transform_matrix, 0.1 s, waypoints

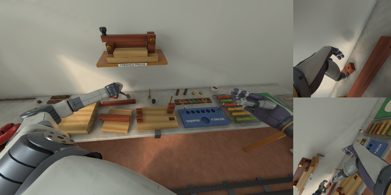R 521 -162 368, 26 96 -10, 92 -27 -27, 96, tips 15 -12 123, 21 106 124, 4 106 125, -13 107 122, -28 104 102. L 556 507 89, 9 46 -88, -97 -18 -19, 55, tips 15 -12 124, 23 -82 125, 7 -82 125, -10 -40 66, -21 -39 60. Base. Head 26 46. Camera 123 35 635, 63 30 -71, 43 -90 0
right matrix: 0.282 0.924 0.256 0.521 0.020 -0.273 0.962 -0.162 0.959 -0.267 -0.095 0.368; gripper: 0.096; thumb: 0.015 -0.012 0.123; index: 0.021 0.106 0.124; middle: 0.004 0.106 0.125; ring: -0.013 0.107 0.122; little: -0.028 0.104 0.102
left matrix: 0.244 -0.966 0.088 0.556 -0.870 -0.178 0.459 0.507 -0.428 -0.189 -0.884 0.089; gripper: 0.055; thumb: 0.015 -0.012 0.124; index: 0.023 -0.082 0.125; middle: 0.007 -0.082 0.125; ring: -0.010 -0.040 0.066; little: -0.021 -0.039 0.060
base: 0.000 0.000 0.000
head: 0.449 0.795

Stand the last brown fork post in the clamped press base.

right matrix: 0.282 0.925 0.256 0.521 0.019 -0.273 0.962 -0.162 0.959 -0.266 -0.095 0.367
left matrix: 0.218 -0.976 0.022 0.560 -0.829 -0.174 0.531 0.520 -0.514 -0.134 -0.847 0.079; gripper: 0.056; thumb: 0.015 -0.011 0.124; middle: 0.007 -0.083 0.125; little: -0.021 -0.039 0.059
base: 0.000 0.000 0.001
